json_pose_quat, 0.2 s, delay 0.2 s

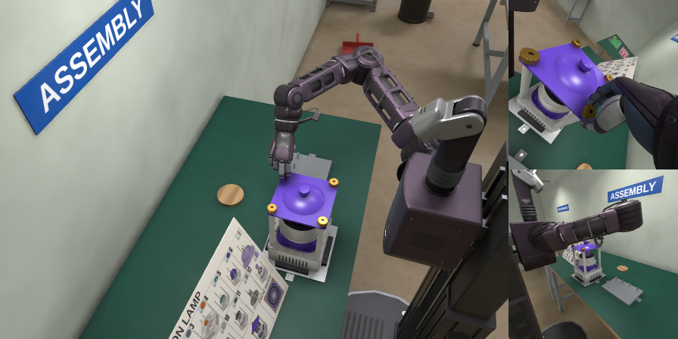R 408 -90 257, 0 0 -100, -11 99 0, 21, tips 13 20 104, 20 53 106, 6 54 105, -9 33 55, -18 33 50. Base. Camera 213 659 1124, 24 -62 -74, -95 -32 -3
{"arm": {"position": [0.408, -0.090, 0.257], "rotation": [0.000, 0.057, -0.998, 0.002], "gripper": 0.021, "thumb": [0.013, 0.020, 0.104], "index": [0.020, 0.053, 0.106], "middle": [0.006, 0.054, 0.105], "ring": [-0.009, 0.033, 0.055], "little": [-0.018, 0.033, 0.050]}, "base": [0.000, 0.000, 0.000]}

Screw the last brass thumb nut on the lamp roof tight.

{"arm": {"rotation": [-0.001, -0.345, -0.939, 0.001], "gripper": 0.003, "thumb": [0.014, 0.035, 0.100], "index": [0.019, 0.044, 0.103], "middle": [0.005, 0.045, 0.102], "ring": [-0.009, 0.033, 0.052], "little": [-0.018, 0.033, 0.048]}}
